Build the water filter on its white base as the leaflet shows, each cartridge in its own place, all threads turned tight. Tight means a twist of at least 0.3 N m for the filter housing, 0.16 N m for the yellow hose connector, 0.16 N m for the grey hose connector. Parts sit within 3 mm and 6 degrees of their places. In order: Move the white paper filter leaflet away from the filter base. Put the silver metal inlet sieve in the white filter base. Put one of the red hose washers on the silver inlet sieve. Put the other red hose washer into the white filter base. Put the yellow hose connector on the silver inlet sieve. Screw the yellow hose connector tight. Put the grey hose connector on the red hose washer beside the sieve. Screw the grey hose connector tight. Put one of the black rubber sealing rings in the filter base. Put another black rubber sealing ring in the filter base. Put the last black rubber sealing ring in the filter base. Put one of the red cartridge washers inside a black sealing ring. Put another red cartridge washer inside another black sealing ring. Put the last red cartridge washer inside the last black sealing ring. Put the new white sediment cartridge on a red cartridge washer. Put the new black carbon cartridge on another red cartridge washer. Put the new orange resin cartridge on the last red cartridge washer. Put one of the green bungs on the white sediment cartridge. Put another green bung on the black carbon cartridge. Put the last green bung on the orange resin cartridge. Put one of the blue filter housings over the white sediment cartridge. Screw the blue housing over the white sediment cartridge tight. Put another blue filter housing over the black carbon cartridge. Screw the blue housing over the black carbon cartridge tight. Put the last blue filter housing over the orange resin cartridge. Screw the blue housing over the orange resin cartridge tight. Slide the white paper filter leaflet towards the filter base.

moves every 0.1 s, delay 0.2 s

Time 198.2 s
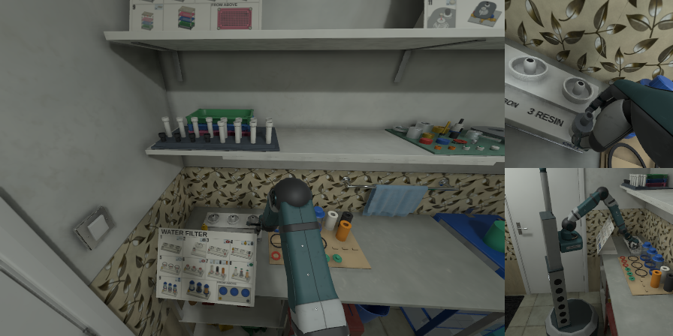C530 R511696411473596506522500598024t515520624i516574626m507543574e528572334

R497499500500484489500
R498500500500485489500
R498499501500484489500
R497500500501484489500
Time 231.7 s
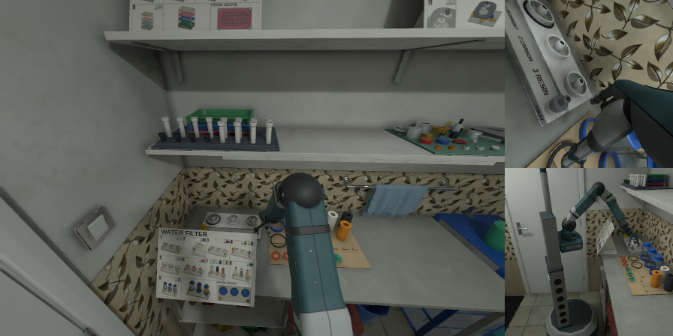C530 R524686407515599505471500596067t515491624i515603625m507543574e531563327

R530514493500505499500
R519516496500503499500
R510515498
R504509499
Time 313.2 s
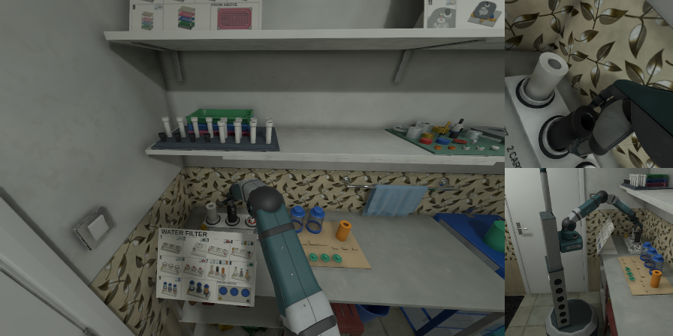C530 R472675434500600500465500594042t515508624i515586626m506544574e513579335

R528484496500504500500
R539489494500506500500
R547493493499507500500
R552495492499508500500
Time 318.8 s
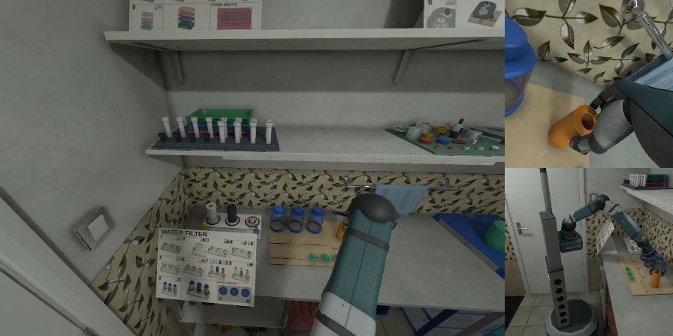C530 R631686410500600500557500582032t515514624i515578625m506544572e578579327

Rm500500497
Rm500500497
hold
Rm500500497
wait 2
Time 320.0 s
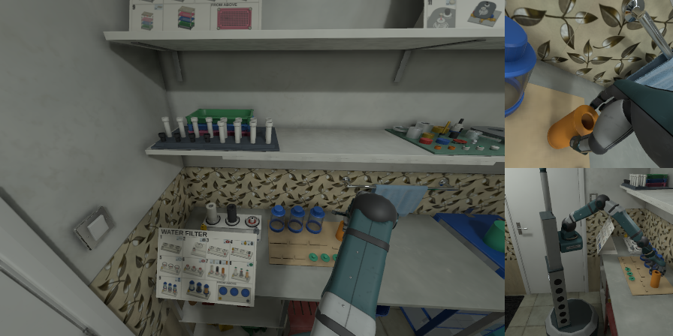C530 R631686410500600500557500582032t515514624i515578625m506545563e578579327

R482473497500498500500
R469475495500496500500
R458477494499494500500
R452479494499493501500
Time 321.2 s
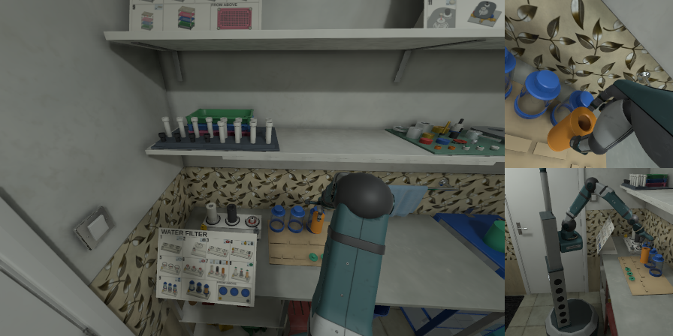C530 R586660406500600499535501594032t515514624i515578625m506545563e554554312

R447485508500490500500
R446486508500490500500
R446487509500490501500
R446489512500490500500
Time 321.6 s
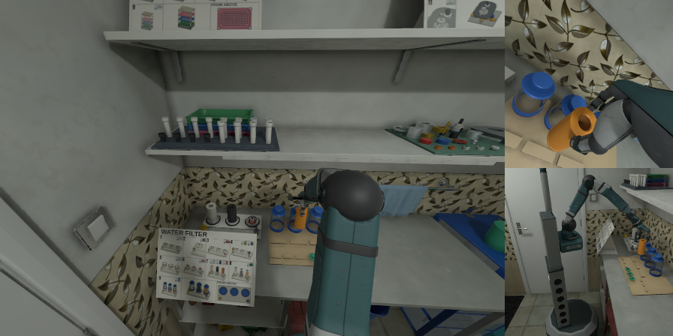C530 R563654408500600499520501598032t515514624i515578625m506545563e546551309

R446492514500489500500
R446497516500490500500
R448502519500491501500
R449507522500491501500
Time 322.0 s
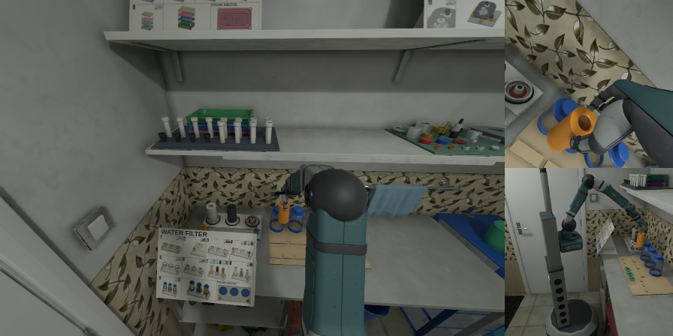C530 R541649413500600499504501600032t515514624i515578625m506545563e539550309

R451511524501491500500
R454516524501492500500
R458519524501494501500
R465522520501495501500
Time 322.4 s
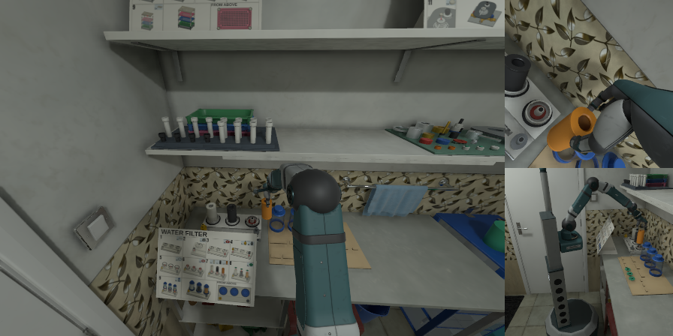C530 R520652422501600499490501600032t515514624i515578625m506545563e533556318

R474523516501496500500
R485521509
R493517504
R498509501501500501500
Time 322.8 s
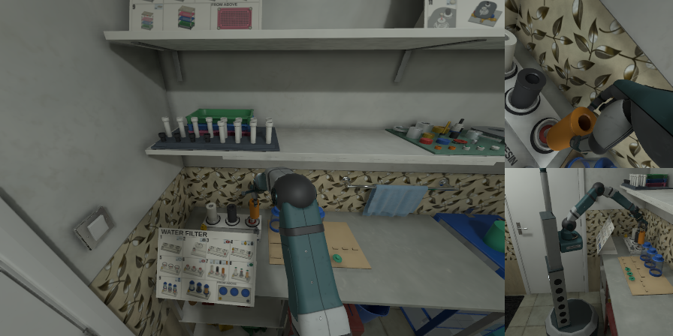C530 R505661431501600499482501598032t515514624i515578625m506545563e527565328

hold
hold
R500499500
R500500500
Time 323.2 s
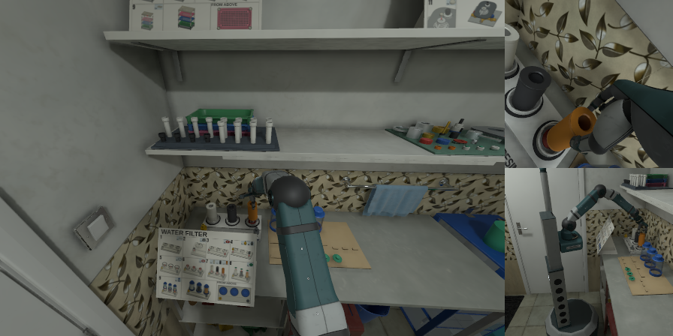C530 R503666432500600500482500598032t515514624i515578625m506545563e526568330

R498505500
R497511501500499500500
R498513501
R499512500
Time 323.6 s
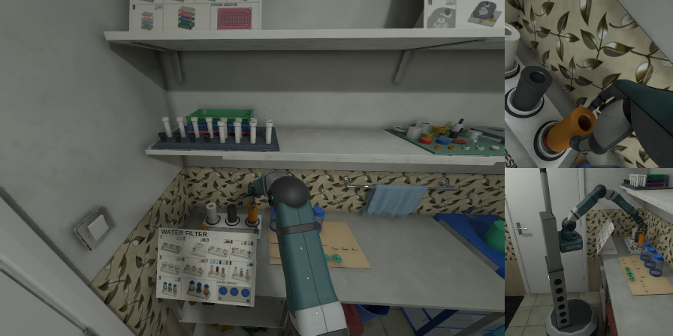C530 R502668432500600500482500598032t515514624i515578625m506545563e526568331

R500509499
R500508500
R500506500
R501505500t501513499i501488499
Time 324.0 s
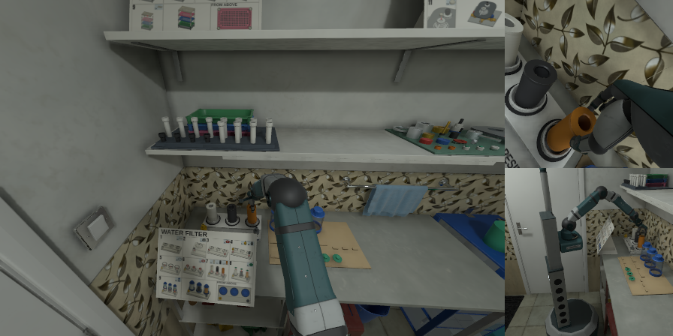C530 R502672432500600500481500598032t515514624i515578625m506545563e525571333

Rt500504500i500496500
Rt500499500i500501500
Rt500497500i500503500
Rt500495500i500505500
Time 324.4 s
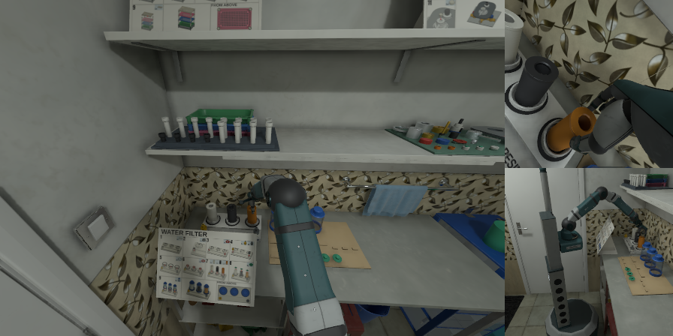C530 R502675432500600500481500598033t515513624i515579625m506545563e525572334

Rt500494500i500506500m500499505
Rt500496500i500504500m500498507
Rt500499500m500498507
Rm500500506
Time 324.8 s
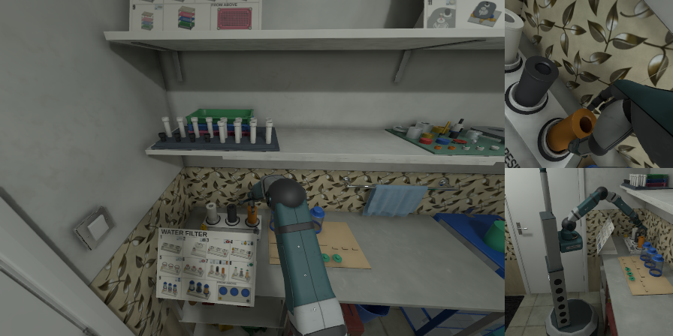C530 R502675432500600500481500598041t515508624i515584625m506544566e525572333

Rm500501504
Rm500501503
hold
hold
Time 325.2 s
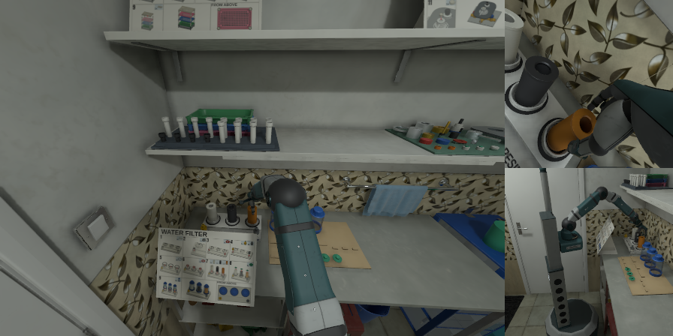C530 R502675432500600500481500598042t515508624i515585625m506544573e525572333

R500488500
R500478499
R504477496500501500500
R510481493t500505500i500495500
R519489487500503500500
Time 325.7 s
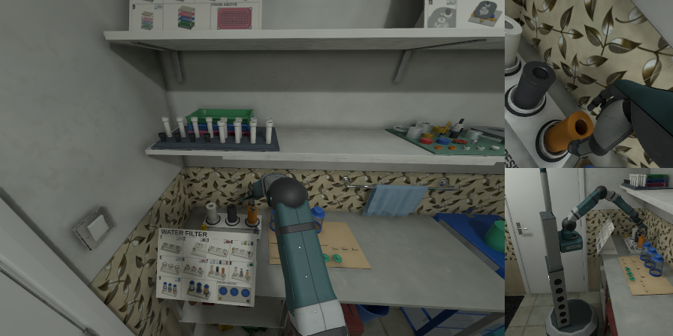C530 R502670432500600500481500598042t515508624i515585625m506544574e525570332

R527496481500504500500
R536502475500506500500t500503500i500497500
R541507471500507500500t501513499i501487499m500500498
R544509470499507500500t500504500i500495500m499500500
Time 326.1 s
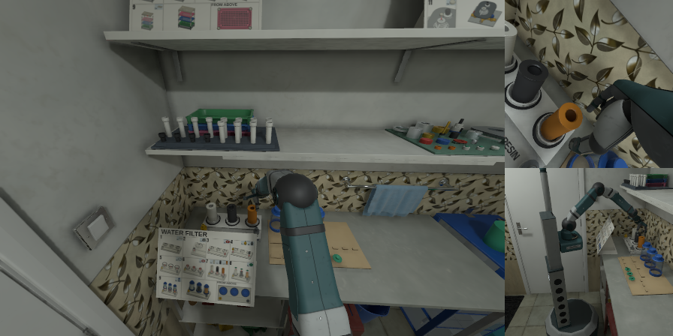C530 R510665427500600500485500599035t515512624i515581625m506544574e529563326

R544510470499508500500t500498500i500503500m500500501
R544512470499508500500
R545513470499508500500
R545513471500509500500
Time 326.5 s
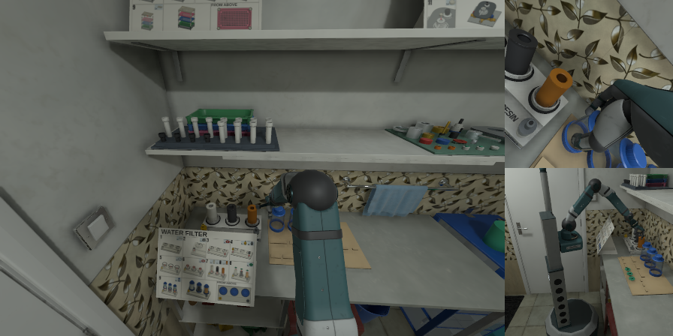C530 R525668416500600500495500600025t515519624i516573625m506544573e535557319

R545513471500509500500
R546514471499510500500
R546515472499510500500
R545516472500510499500
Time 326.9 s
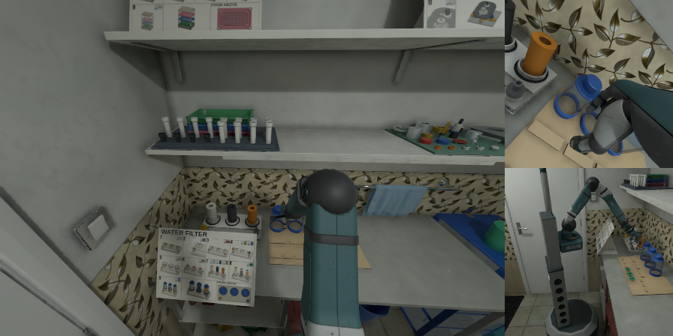C530 R546674401500600501510500599032t515514624i515579625m506544575e542554315

R545516471500511499500
R544517472500511500500
R542519474500511500500
R536521478499509500500
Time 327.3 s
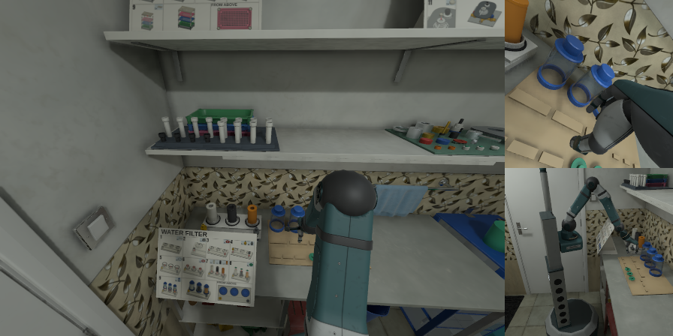C530 R565681389500600500526500597032t515514624i515579625m506544575e549554314

R527521483499506499500
R517520490500504499500
R508517495
R504510498
